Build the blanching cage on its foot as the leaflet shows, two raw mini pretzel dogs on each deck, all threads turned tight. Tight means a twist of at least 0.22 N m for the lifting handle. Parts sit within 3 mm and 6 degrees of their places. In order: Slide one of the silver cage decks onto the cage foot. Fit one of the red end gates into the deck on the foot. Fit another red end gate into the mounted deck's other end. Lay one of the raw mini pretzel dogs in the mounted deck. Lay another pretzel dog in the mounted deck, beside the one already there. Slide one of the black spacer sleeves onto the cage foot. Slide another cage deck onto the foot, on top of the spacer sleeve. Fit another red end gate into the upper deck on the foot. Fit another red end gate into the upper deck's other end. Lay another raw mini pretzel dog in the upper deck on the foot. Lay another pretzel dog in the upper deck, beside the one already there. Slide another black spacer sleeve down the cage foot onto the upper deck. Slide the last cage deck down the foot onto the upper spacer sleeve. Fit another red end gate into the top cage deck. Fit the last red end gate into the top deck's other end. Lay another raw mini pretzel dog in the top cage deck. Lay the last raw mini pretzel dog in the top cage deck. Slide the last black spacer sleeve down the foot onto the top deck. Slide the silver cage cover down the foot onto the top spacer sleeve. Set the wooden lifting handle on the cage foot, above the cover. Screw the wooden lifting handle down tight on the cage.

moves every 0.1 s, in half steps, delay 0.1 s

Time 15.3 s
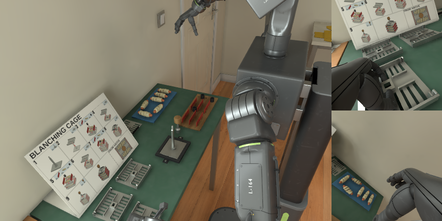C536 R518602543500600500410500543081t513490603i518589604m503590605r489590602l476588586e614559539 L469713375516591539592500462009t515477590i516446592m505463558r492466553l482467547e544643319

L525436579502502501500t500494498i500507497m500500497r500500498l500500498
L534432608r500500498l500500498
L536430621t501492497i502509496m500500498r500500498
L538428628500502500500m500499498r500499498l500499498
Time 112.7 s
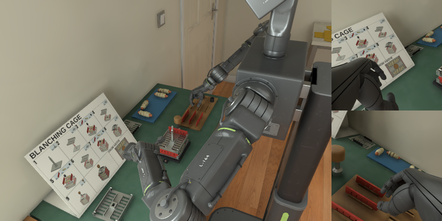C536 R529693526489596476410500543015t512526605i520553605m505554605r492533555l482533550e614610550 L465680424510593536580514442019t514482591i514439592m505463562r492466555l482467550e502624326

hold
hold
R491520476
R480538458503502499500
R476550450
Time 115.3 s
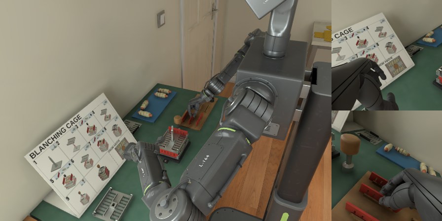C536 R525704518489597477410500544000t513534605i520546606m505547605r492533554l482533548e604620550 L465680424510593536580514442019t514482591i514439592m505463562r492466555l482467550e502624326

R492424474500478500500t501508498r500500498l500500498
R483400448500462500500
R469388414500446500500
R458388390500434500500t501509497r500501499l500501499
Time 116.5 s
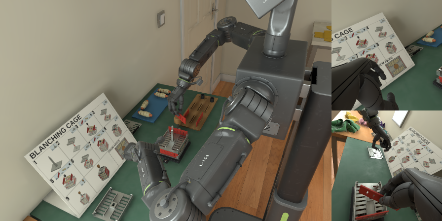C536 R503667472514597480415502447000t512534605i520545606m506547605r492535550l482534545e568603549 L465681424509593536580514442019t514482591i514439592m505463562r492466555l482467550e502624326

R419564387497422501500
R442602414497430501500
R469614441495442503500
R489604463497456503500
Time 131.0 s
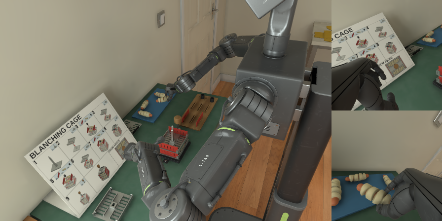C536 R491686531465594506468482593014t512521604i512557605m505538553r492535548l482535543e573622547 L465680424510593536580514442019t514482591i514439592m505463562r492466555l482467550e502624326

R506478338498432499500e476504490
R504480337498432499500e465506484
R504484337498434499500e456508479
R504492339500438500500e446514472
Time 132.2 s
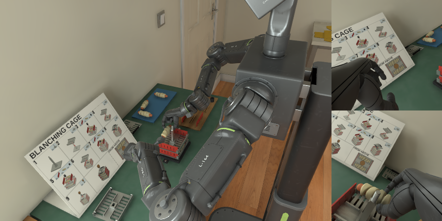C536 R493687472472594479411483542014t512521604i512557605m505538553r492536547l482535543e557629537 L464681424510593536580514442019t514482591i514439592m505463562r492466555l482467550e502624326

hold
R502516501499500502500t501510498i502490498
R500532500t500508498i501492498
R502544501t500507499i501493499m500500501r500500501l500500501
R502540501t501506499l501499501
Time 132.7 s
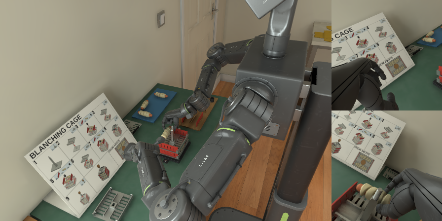C536 R493689471472594479411483542014t512520604i513557605m505538553r492536547l482535543e557630536 L464681424510593536580514442019t514482591i514439592m505463562r492466555l482467550e502624326

R502528501i501494499m500500502r500499502l501499502
Rt501505499
R503504499m500499502r500499502
Ri500495499m500499502l500500501
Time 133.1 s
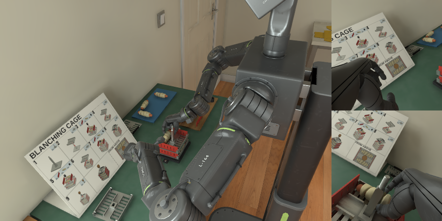C536 R493694471472594479411482542015t513520604i513557606m505538555r492535549l482534544e558633535 L465681424510593536580514442019t514482591i514439592m505463562r492466555l482467550e502624326

hold
Rt500504499m500500502r500500501l500499501
Rt500503499i501496499m500500501
Rt500501500i500499500m500500499l501500500
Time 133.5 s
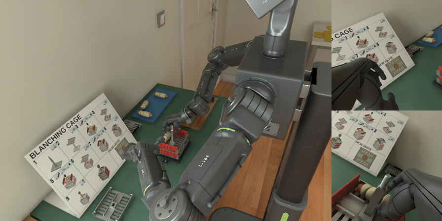C536 R493695471472594479411482542014t513520604i512557606m505536556r492535550l482534545e558633535 L465681424510593536580514442019t514482591i514439592m505463562r492466555l482467550e502624326

Rt500499500i500501500m500500499r500500499l500501499
Rt500499500i500501500
Rt500498500i500502500
Rt500497500i500502500
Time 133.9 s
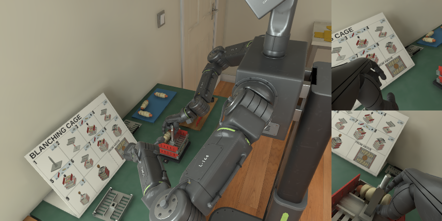C536 R493695471472594479411482542016t512519604i512559606m506536556r492535550l482534545e558633535 L465681424510593536580514442019t514482591i514439592m505463562r492466555l482467550e502624326

Rt500496500i500503500
Rt500496500
Rt500496500
hold
R502498501
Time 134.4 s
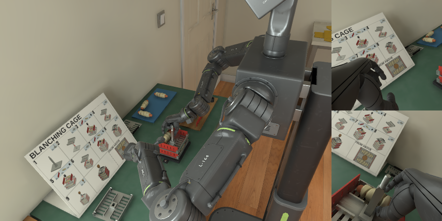C536 R493694471472594479411482542022t512515604i512562606m506536556r492535550l482534545e558633535 L465681424510593536580514442019t514482591i514439592m505463562r492466555l482467550e502624326

R502488501
R501476503500502500500e494484504
R499460515499510497500t500501501i500501500m500500502r500500502l500500501e495478509
R495452530497524495500t500502501m500500504r500499504l501498502e494474511
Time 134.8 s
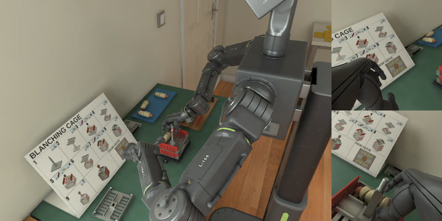C536 R493693471472594479411483542023t512514604i512562606m506536556r492535550l482534545e558633535 L464680424510593536580514442019t514482591i514439592m505463562r492466555l482467550e502624326

R483456558494544492500t500503500m500500505l500499503e497480510
R472470581491562489500i500499500l500500501e492482504
R465486594489574488500m500500502r500500502l500500501e460444500
R462496599487582487500l500500501e432408490
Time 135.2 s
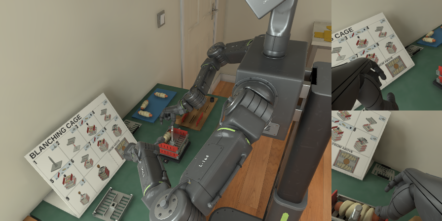C536 R490687480472594482423488562021t512516604i512563606m506536561r492534554l482534547e557629537 L465680424510593536580514442019t514482591i514439592m505463562r492466555l482467550e502624326

R462502599487584489500m500500501e421394483
R462504599486586491500l500500501e433410478
R462506597485586493500l500500502e450438478
R464510598483586493500e463464478
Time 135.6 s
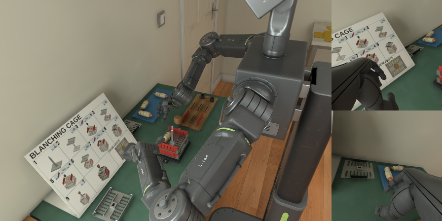C536 R483687495470595487457498590020t512517604i512562606m506536562r492534555l482533548e548616535 L464681424510593536580514442019t514482591i514439592m505463562r492466555l482467550e502624326

R464514598483586494500e466470476
R465518596482586496500e463472471
R462520597483584501500e466488470
R461522595482580503500
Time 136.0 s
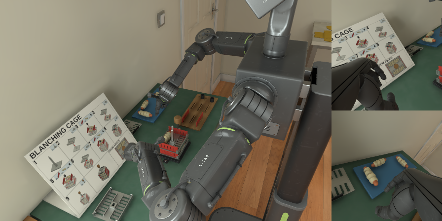C536 R477690511469595492502509600020t512517604i512562606m506536562r492534555l482533550e542610532 L465681424510593536580514442019t514482591i514439592m505463562r492466555l482467550e502624326

R462524586486568504500
R468526574489556503500
R480522550493536502500
hold
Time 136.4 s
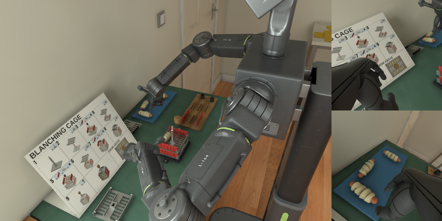C536 R471694524465594497537517591020t512517604i512562606m506536562r492534555l482533550e539613528 L464681424510593536580514442019t514482591i514439592m505463562r492466555l482467550e502623326

R499504510
hold
hold
hold
hold
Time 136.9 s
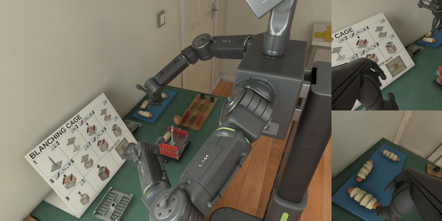C536 R470695526465594498542518589020t512517604i512562606m506536562r492534555l482533550e538615527 L464681424510593536580514442019t514482591i514439592m505463562r492466555l482467550e502623326

hold
R504498501
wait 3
R480518504500504500500t500498500i500502499
R462536507500506500500
R458548505500506500500i500502500
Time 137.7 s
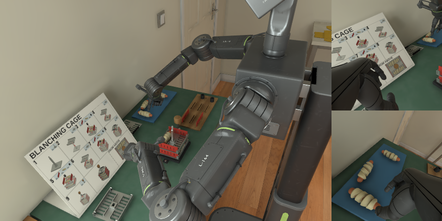C536 R469696527465594498543518589021t512516604i512563605m506536562r492534555l482533550e538615526 L465680424510593536580514442019t514482591i514439592m505463562r492466555l482467550e502623326

R472546503
R487542500
R498538499
R504526501
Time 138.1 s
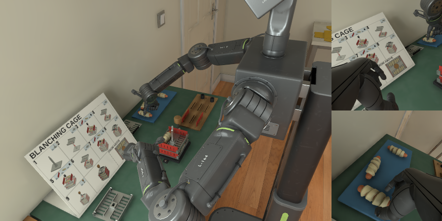C536 R464704527465594499545517588023t512515604i512565606m506536562r492534555l482533550e534622518 L464681424510593536580514442019t514482591i514439592m505463562r492466555l482467550e502623326

hold
hold
R502500501
hold
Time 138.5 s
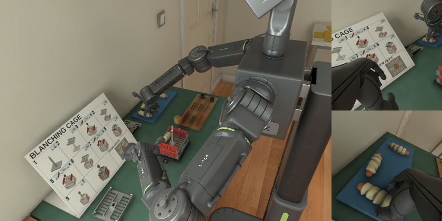C536 R464706527465594499544517588023t512515604i512565606m506536562r492534555l482533550e534624516 L464681424510593536580514442019t514482591i514439592m505463562r492466555l482467550e502623326

hold
Rt500503500i500497500
Rt500505500i500494500
Ri500494500
Rt500504500i500494500
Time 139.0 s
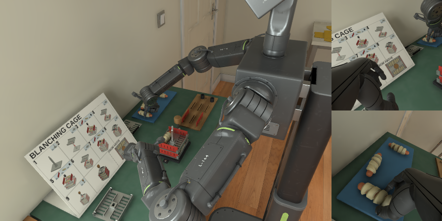C536 R464706527465594499544517588018t512518604i512561606m506536562r492534555l482533550e533624516 L464681424510593536580514442019t514482591i514439592m505463562r492466555l482467550e502623326

Rt500504500i500494500
Rt500501500i500497499
Rt501505499i501494498m500500499
Rt501510498i502490497m500500497r500500498l500500498
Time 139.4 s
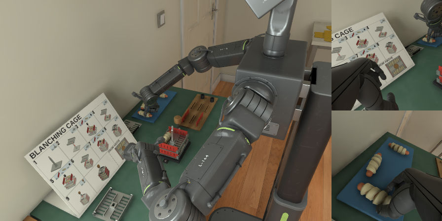C536 R464706527465594499544517588015t512519605i512558606m506536562r492534555l482533550e533624516 L464681424510593536580514442019t514482591i514439592m505463562r492466555l482467550e502623326

R504496501t501513497i502489497l501500498
R504480501500498500500m500500497r500500497
R508460502500494500500i501488497m500500497l501500498e503466524
R525434500500478500500r500500498
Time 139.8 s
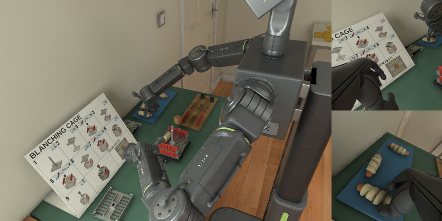C536 R464705527465594499544517588013t512521604i513557605m506536559r492534552l482533548e534624517 L464681424510593536580514442019t514482591i514439592m505463562r492466555l482467550e502623326

R552416496500462500500m500500497r500500498l500500498
R586410482500442500500
R610414466498428499500i502489497m500500497r499500498l500500498
R622426449498420499500e603420598
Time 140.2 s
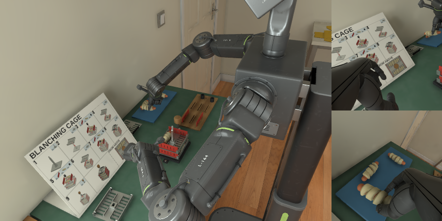C536 R471693526466594493525517595013t512520604i512556605m506536555r492534550l482533546e540613529 L464681424510593536580514442019t514482591i514439592m505463562r492466555l482467550e502623326

R622438434498416499500m500501498r500501498l500501498
R616450422498414499500
R610458414499412497500
R603468403499412497500
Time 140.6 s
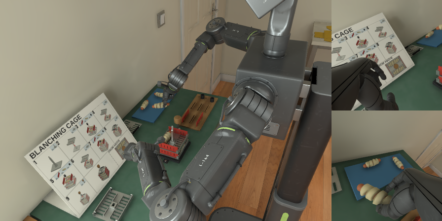C536 R489683516472594478481517597014t512520604i513556605m506537553r492534548l482534544e555602543 L465680424510593536580514442019t514482591i514439592m505463562r492466555l482467550e502623326

R598474397499412497500r499501499l500501499e566496530
R590480384498412499500e543500518
R583488373498412499500
R568498362498416499500
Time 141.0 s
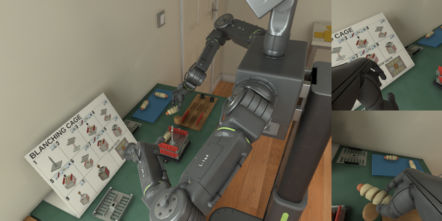C536 R505679499485594469439517578014t512520604i513556605m506537553r491535547l482535543e566600548 L465680424510593536580514442019t514482591i514439592m505463562r492466555l482467550e502624326

R553508355498422499500
R528522356498440499500e414526455
R502532364498458499500
R477538390
